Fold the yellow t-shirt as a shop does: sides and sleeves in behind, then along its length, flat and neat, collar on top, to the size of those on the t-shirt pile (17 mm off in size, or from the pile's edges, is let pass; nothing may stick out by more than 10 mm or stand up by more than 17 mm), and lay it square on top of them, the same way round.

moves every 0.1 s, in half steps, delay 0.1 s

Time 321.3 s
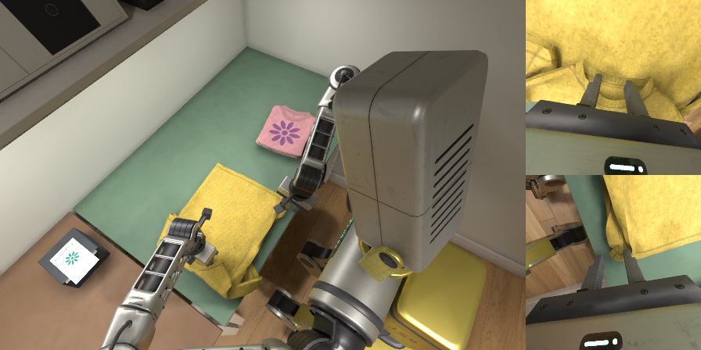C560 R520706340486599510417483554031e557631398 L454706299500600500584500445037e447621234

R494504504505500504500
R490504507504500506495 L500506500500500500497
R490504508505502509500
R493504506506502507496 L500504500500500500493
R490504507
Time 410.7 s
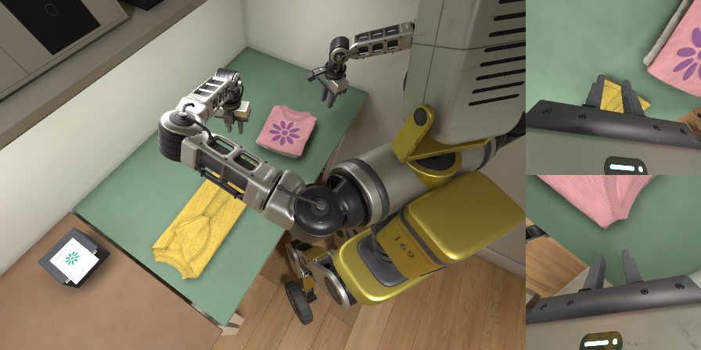C560 R558685435500600500452500588030e624607418 L475684402500600500598500480029e459607335

R482498481499482502500 L500498496499490502500
R479498479501480503500 L500498496499488502500
R477498478502476501500 L497498497499486502500
R476496476499476502500 L497498497499486502500
R475496473499474502500 L499498497499484502500
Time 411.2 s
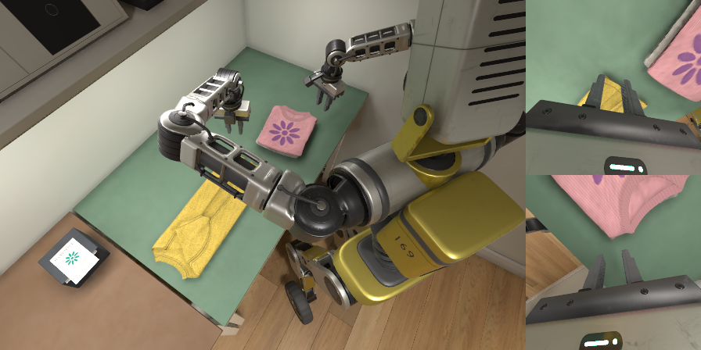C560 R553685430498600501436499577030e621607418 L474684401498600500600502491029e459606334

R473496472501472503503 L500496496499484502503
R471496471501472503500 L498496495499484502500
R469496471499470502500 L498496495499482502500
R468496468499468502500 L498496495499482502500
R468496468499468502500 L498496495499482502500
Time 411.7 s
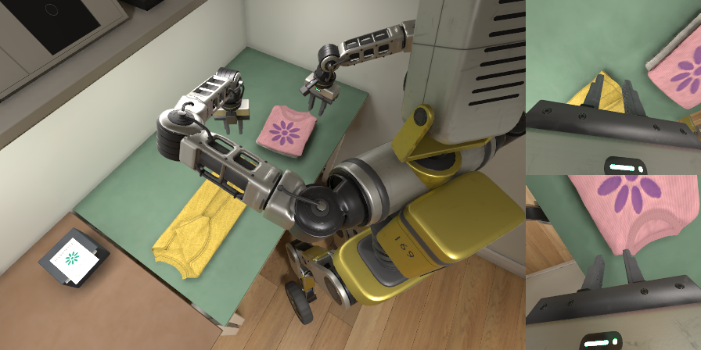C560 R545684422496600500418497557033e615607418 L474683400497600498600503507032e459605334

R467496465500468504500 L498498495499480502500
R467496465500466504500 L498498495499480502500
R467498465499466502500 L498496495499480502500
R466496464499466502500 L498496495499480502500
R464496464501464503500 L499496493499480502500
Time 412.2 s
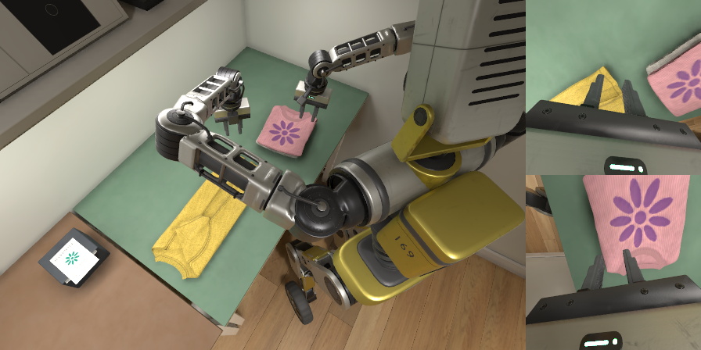C560 R536683413494600498404495529033e608608417 L473682398495600497597505525032e459604333

R464494464500464504500e468496492 L499496493498478504500
R464494464500464504500 L498496495498478504500
R466494464501464503500 L498496495499480502500
R465496462499464502500 L499496493499480502500
R465496462499464502500 L499496493499478502500
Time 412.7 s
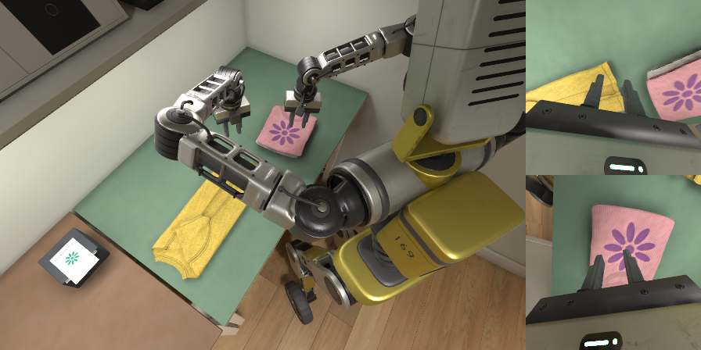C560 R526681403493600496400492495033e598608415 L473681396494600495590508543032e459603333

R466496464500464504500 L498496495499478502500
R466496464500464504503 L498496495499480502503
R466496464501464503500 L498496495498480504500
R466496464501466503500 L499498493498480504500
R467496465498468504500 L498498495499480502500e504488502
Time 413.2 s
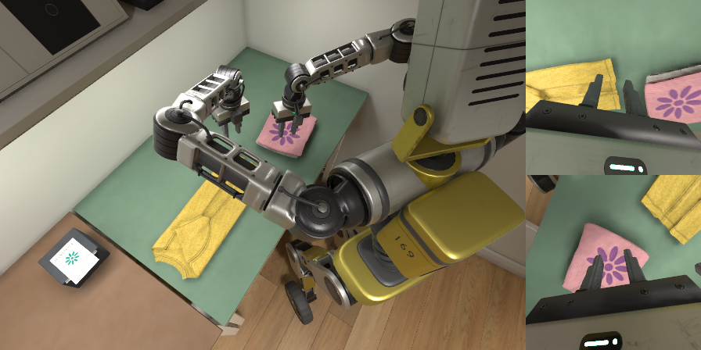C560 R517680393492599494408490462036e589610411 L472680395493599493579510560035e459602333

R468496468499468502500 L498496495499482502500
R470496469501468503500 L500494496499482502500
R470496469501470503500 L501496494499482502500
R472496470499472502500 L500498496499484502500
R474496470499472502500 L498498495499484502500
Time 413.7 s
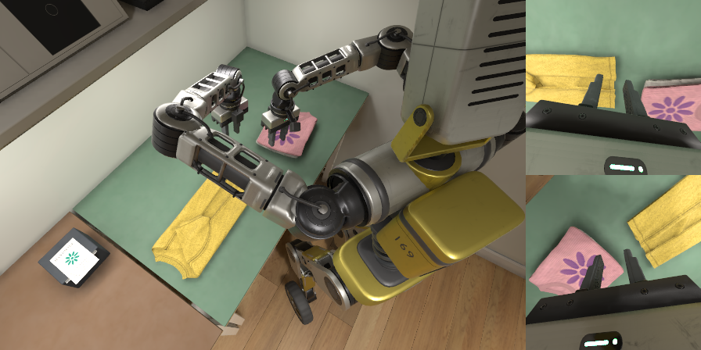C560 R508679384492599491423488437036e581611406 L472679393492599491567512573035e459600332

R475498473501474503500 L498496495499484502500
R476498476501476503500 L500496496499486502500
R478496477499476502500 L499498497499488502500
R479496479499478502500 L499498497500488500500
R481498480501482503500 L499498497500488500500
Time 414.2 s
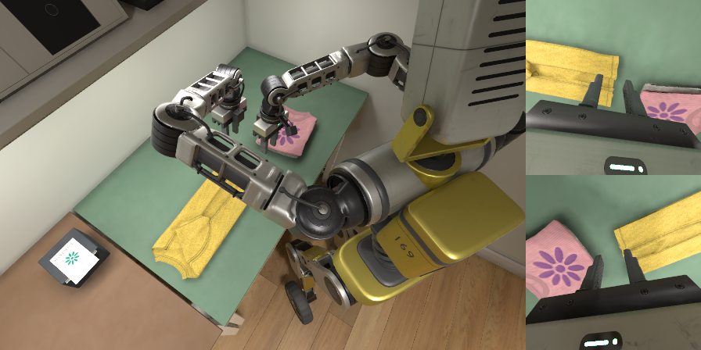C560 R502678378493599489440487421036e574613402 L472678392492599489557514581035e459600332

R484498482501484503500 L502498496499490502500
R492498490499490502500 L501500498
R497500497 L500500500500498500500
hold
hold
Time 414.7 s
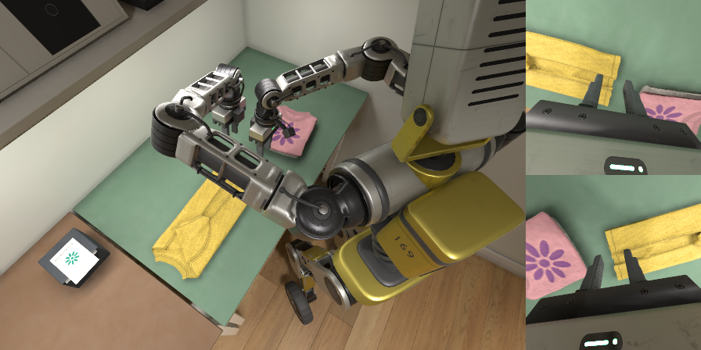C560 R499678374492599488448486416036e572613400 L472678392492599489552514585035e459599332

R502502501 L500502500
R502510501e500504500 L500510500e499510502
R500526500e498518499 L500526500e499524502
R498540499e498534499 L500540500e501536503
R500548500e498544499 L500548500e501544503
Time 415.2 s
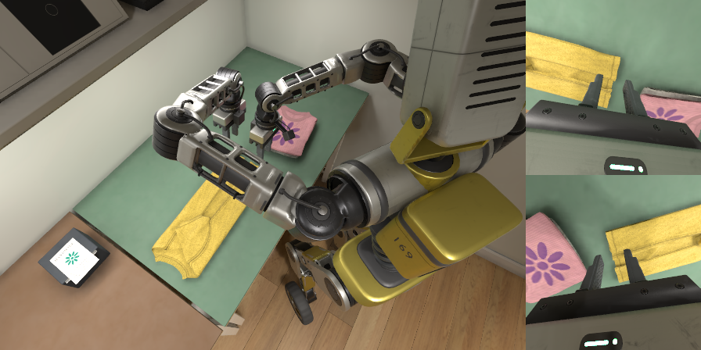C560 R499682374492599488448486416036e572615400 L472682392492599488552514585035e459602332

R499542502e500542500 L500542500e502542501
R500540500e500542500 L500540500e500542500
R500540500e500542500 L500540500e500542500
R500540500e500542500 L500540500e500542500
R500532500e500538500 L500532500e501538498
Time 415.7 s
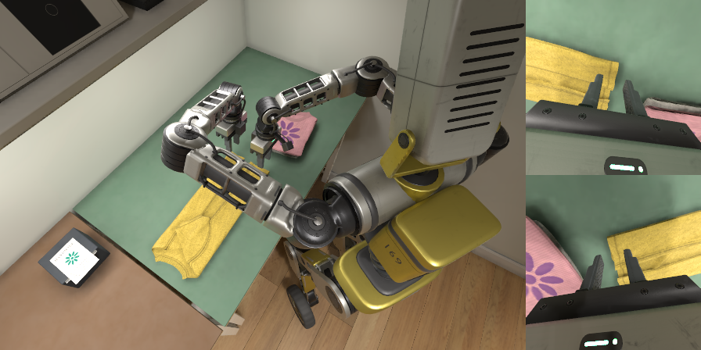C560 R499695375492599488448486416036e572629400 L472695392492599489552514584035e459616332

R500516500e500522500 L500516500e499524497
hold
hold
hold
hold
